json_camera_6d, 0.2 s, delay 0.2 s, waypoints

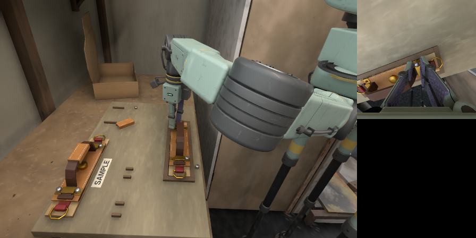R -16 10 678, -6 84 53, 37 -48 80, 17. Base. Camera 436, 6 -84 -53
{"arm": {"position": [-0.016, 0.010, 0.678], "rotation": [-0.927, -0.245, 0.284, 0.371, -0.477, 0.797], "gripper": 0.017}, "base": [0.000, 0.000, 0.000]}

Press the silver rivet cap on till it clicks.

{"arm": {"position": [-0.016, 0.002, 0.676], "rotation": [-0.926, -0.246, 0.288, 0.374, -0.476, 0.796], "gripper": 0.017}, "base": [0.001, 0.000, 0.000]}
